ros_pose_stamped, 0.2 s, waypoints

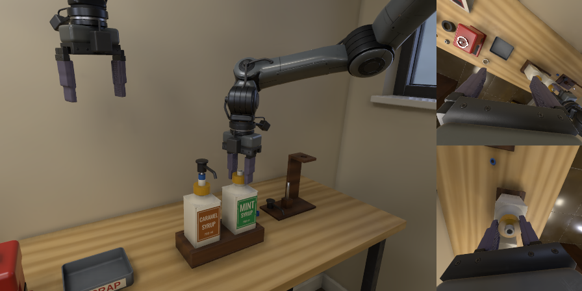R 388 31 195, 0 -1 -100, -82 -58 0, 43. L 326 369 429, 4 -1 -100, 59 -81 2, 94. Base. Camera -289 283 485, 93 -26 -27, -26 -97 2
right_pose: {position: {x: 0.3880, y: 0.0307, z: 0.1951}, orientation: {x: 0.888, y: -0.459, z: 0.002, w: 0.002}}
right_gripper: {position: 0.0426}
left_pose: {position: {x: 0.3259, y: 0.3686, z: 0.4292}, orientation: {x: 0.950, y: 0.312, z: 0.016, w: 0.008}}
left_gripper: {position: 0.0940}
base: {forward: 0.0000, left: 0.0000, turn_left: 0.000}

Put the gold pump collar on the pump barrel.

right_pose: {position: {x: 0.3881, y: 0.0316, z: 0.1942}, orientation: {x: 0.609, y: -0.793, z: 0.000, w: -0.001}}
right_gripper: {position: 0.0374}
left_pose: {position: {x: 0.3260, y: 0.3689, z: 0.4293}, orientation: {x: 0.950, y: 0.312, z: 0.016, w: 0.008}}
base: {forward: 0.0002, left: 0.0001, turn_left: 0.000}
